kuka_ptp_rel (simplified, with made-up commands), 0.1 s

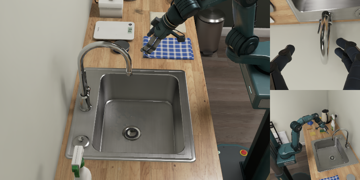R joints 4 -32 6 92 -30 63 -45, 571 75 1276, 51 -24 -83, 18 97 -17, 69, tips 0 -42 122, 10 41 123, -10 41 123. Torso joints 813. Camera 608 1094 2031, 0 -71 -70, -100 -2 2

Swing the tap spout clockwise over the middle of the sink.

PTP_REL {A1 -0.32, A2 -0.68, A3 -2.23, A4 1.41, A5 -0.09, A6 1.21, A7 0.48}
GRIP(69.9)
